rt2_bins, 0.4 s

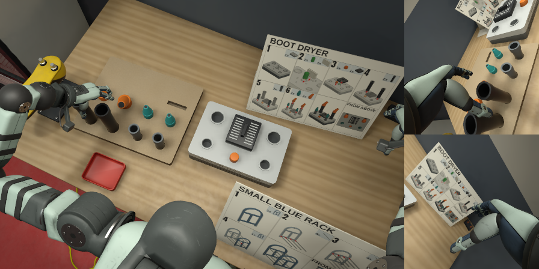R 563 -317 374, 0 0 -100, 98 22 0, 81, tips 13 -10 103, 18 89 104, 3 90 105, -11 90 102. L 360 426 205, 1 -1 -100, -93 37 -1, 81, tips 13 9 103, 20 -88 105, 5 -88 105, -8 -34 55. Base. Camera 106 -39 1124, 32 15 -94, 44 -90 1

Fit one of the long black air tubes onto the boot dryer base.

0 128 128 128 128 128 128 0 128 128 128 128 128 128 128 128 128 128 128 128 128 126 128 128 128 128 0 128 128 128 128 128 128 128 128 128 128 128 128 128 128 128
